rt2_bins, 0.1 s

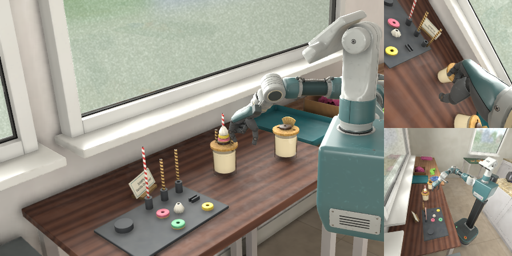R 438 -384 178, -1 -14 -99, 100 -4 -1, 35, tips 15 12 125, 15 81 125, 6 44 74, -10 40 66, -22 39 59. Base. Camera -36 1010 816, 40 -84 -37, -91 -41 -6

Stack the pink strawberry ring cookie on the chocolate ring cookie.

0 140 146 120 129 128 129 162 128 128 128 128 128 128 128 128 128 128 128 128 128 128 128 128 128 128
